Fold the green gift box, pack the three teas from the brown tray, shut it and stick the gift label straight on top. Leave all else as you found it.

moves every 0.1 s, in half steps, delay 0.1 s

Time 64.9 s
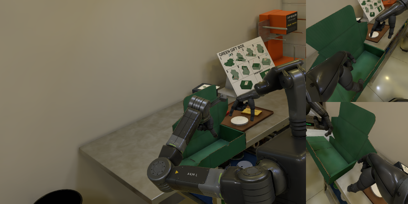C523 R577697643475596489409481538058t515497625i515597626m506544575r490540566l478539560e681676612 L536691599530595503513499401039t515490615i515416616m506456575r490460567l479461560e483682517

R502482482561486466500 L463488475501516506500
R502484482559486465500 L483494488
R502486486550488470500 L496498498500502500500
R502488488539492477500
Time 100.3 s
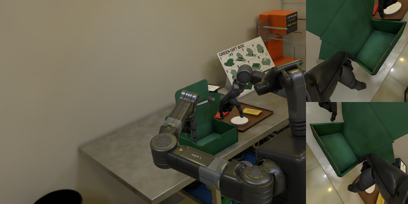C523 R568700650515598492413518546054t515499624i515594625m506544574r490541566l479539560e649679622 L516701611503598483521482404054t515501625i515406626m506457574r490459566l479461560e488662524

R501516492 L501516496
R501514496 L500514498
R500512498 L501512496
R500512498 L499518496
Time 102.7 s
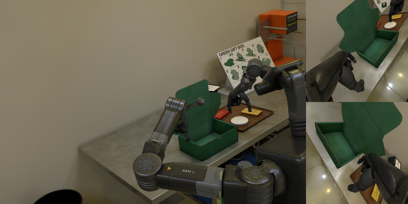C523 R577693651513599493412515544054t515499624i515594626m506544574r490541566l479539560e659676620 L508689595516599505520501402041t515492619i515415618m506457574r490459566l479461560e473666496

R535502539508482515500 L461474441546498470500t498500498e489546369
R530500534508484515500 L468478453537498477500t500500498
R518502520 L483488476520500486500
R507500509501498504500 L495496491507500495500
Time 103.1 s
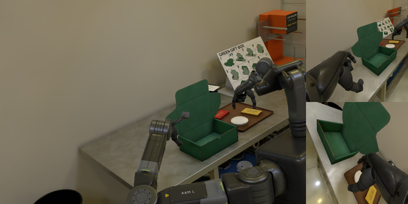C523 R585693660502600500405502533054t515499624i515594626m506544574r490541566l479539560e667679618 L500682583537584540526532409039t514491616i515416616m506457574r490459566l479461560e470675469

R500500500
hold
hold
hold
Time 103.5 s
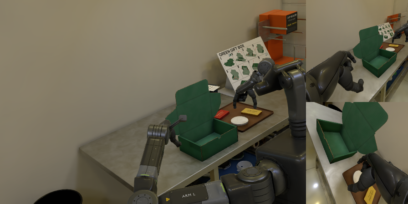C523 R586694661500600500405500532054t515499624i515594626m506544574r490541566l479539560e667679618 L499681582539582543527534410039t515491616i515416616m506457574r490459566l479461560e470676467

L502498498
L502498500
hold
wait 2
B501497501
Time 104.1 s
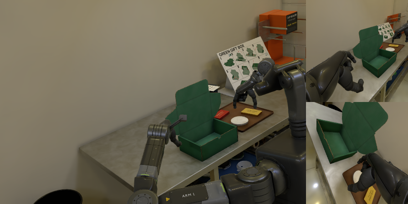C523 R586694661500600500405500532054t515499624i515594626m506544574r490541566l479539560e668679618 L499681583539582542527534410039t515491616i515416616m506457574r490459566l479461560e470676467

B502489502
B504477505
B506465507
B508455509
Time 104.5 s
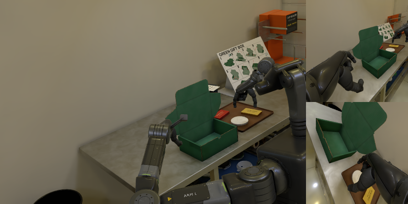C523 R586693662500600501405500531054t515499624i515594626m506544574r490541566l479539560e670679622 L500681584539581543528534410039t515491616i515416616m506457574r490459566l479461560e473676470

B510447510
B511440512
B512437513
B512436514
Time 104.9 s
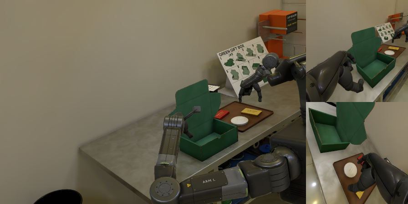C523 R596693678500600500404500529054t515499624i515594626m506544574r490541566l479539560e681679640 L512681596537582544530534411039t515491616i515416616m506457574r490459566l479461560e489676482

B512439513
B511441512
B510449510
B508458509
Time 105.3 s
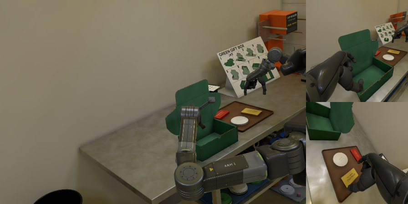C523 R608694700500600500403500524054t515499624i515594626m506544574r490541566l479539560e693679663 L528681615535582545534534412039t515491616i515416616m506457574r490459566l479461560e507676498

B506468507
B503479504
hold
hold
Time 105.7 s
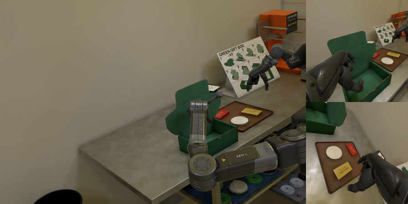C523 R613694710500600500403500522054t515499624i515594626m506544574r490541566l479539560e699679676 L535681624534582546536534413039t515491616i515416616m506457574r490459566l479461560e517676506

hold
hold
hold
hold
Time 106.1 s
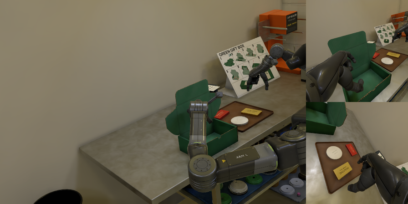C523 R613693710500600500403500522054t515499624i515594626m506544574r490541566l479539560e699679676 L535681624535582546536534413039t515491616i515416616m506457574r490459566l479461560e517676507

hold
hold
hold
Lt500501500i500499501m500500501
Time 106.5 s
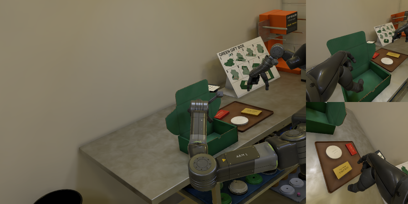C523 R614694711500600500403500522054t515499624i515594626m506544574r490541566l479539560e700679676 L535681625535582546536534413039t515491616i515416616m506457574r490459566l479461560e517676507

Lt501505504i501494505m499499511r500500503l500501501
Lt503512507i503486508m498491531r499499525l501503513
Lt500517507i505484507m498463547r497474550l499492537
Lt498514504i505487503m498441538r496445550l495459546
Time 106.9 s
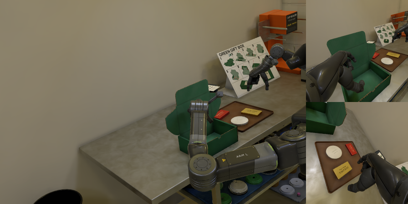C523 R614694711500600500403500522054t515499624i515594626m506544574r490541566l479539560e700679676 L535681625535582546536534413049t516496620i516408622m506456588r490461573l479462563e517676507

Lt502509501m500448518r498442529l491438529
Lt500504499i501498499m500474501r500465507l494449506
Lm500490498r501484498l499475494
Lm500496499r500490498l500490495
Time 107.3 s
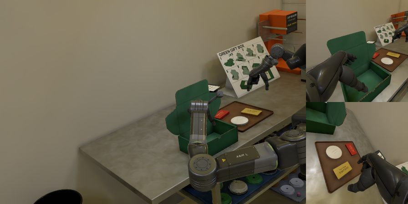C523 R614694711500600500403500522054t515499624i515594626m506544574r490541566l479539560e700679676 L535681625535582546536534413096t516511624i521396625m504399626r487406624l473413609e517676507

hold
Ri501501500m500500501 Ll499493497
Rt500497500i502504500m499501514r499500504l500500501 Lr500499500
Rt500493499i504508499m498513534r499503529l501496514
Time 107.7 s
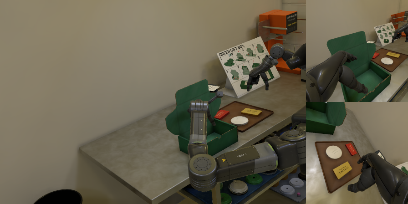C523 R614693711500600500403500522055t515499624i515594626m506544574r490541566l479539560e699679676 L535681625535582546536534413096t515512623i521398626m504393625r487393621l472397603e517676507

Rt500490499i505510499m498543547r496530552l498512540
Rt500491499m499553535r496555549l494545546
Rm500547515r498560525l492567525
Ri501501500m500525502r501533504l492552502
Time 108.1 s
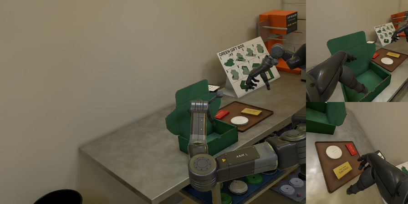C523 R614694711500600500403500522088t515489623i520605624m504580624r486567618l477551601e699679676 L535681625535582546536534413096t515512623i521398626m504393625r487393622l472396602e517676507

Rm500511499r501517498l499525492
Rl500507496
hold
hold
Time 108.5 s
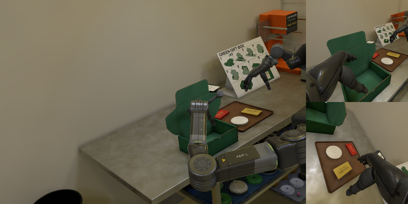C523 R614694711500600500403500522096t515488623i521606624m504606625r487605622l472601604e699679676 L535681625535582546536534413096t515512623i521398626m504393625r487393622l472396602e517676507

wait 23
R496506498500484500500t500509501i500496501m500495500r500496499l500495502
R491516495500468500500t500510501i500490501m500489500r500490499
R487524494500454500500i500493501m500494500r500490500l500496502
R485528494500444500500t500504500i500495500m500494500r500495500
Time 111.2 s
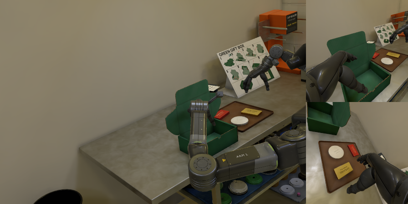C523 R613695710500600500401500511091t515495624i521600625m504601625r487601621l473595607e698680676 L535681624535582546536534413096t515512623i521398625m504393625r487393622l472396602e517676507

R483532492500438500500t500506501i500499500m500498500r500497500
R481532491500436500500t500513501i500495500m500496500
R481530493500436500500t500500501i500499500m500498500
R483530494500436500500t500496500
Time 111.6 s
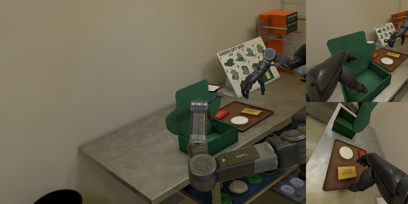C523 R610701710500600500403500475080t515501624i521596626m504596625r487595621l472595607e688683677 L535681625535582546536534413096t515512623i521398625m504393625r487393622l472396602e517676507

R485526492500444500500i500501500
R487522492502454500500t500498499
R491516495502464500500
R494510497500476500500
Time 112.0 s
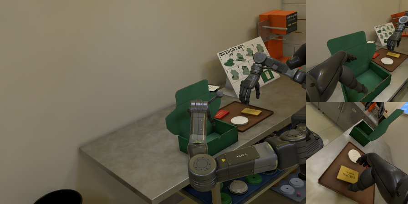C523 R606708708500600500425500434080t515500625i521594626m504594625r487595621l472595607e675682677 L535681625535582546536534413096t515512623i521398625m504393625r487393622l472396602e517676507

R498502498500488500500
R500500498
hold
hold
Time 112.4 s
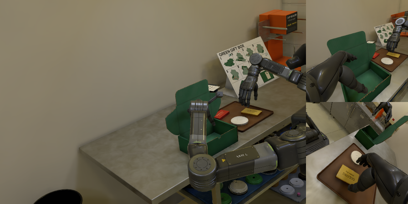C523 R605710708500600500434500425080t515500624i521594626m504594625r487595621l472595607e670682677 L535681624535582546536534413096t515512623i521398625m504393625r487393622l472396602e517676507

hold
hold
R502498498
hold
hold
R502498498
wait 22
R502524498
R502550498t500504500i500498500m500497500r500497500l500498501
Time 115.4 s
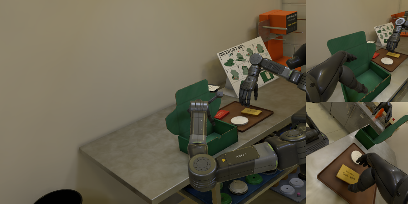C523 R605710708500600500433500425080t515500624i521594626m504594625r487595621l472595607e670682677 L535681624535582546536534413096t515512623i521397625m504393625r487393622l472396602e517676507

R502558498t500503500i500499500m500499500r500496500l500497501e506522497
R500548500t500509500i500497500m500497500e504516499
R502538498t500501500i500497500
R502530498t500506500m500498500r500496500l500497501
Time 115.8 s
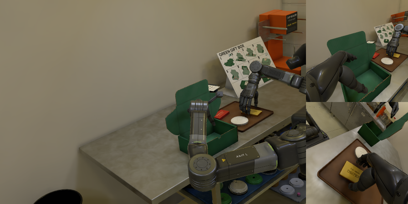C523 R605722708500600500433500425071t515505624i521592626m504592625r487591621l472592608e672686677 L535682624535582546536534413096t515512623i521397625m504393625r487393622l472396602e517676507

R500512498t500502500m500498500r500497500l500494501
R500504498t500508500i500494500m500493500r500493500l500489501
Rt500512500i500489500m500488500r500489500l500487500
Ri500489500m500488500r500488500l500495500
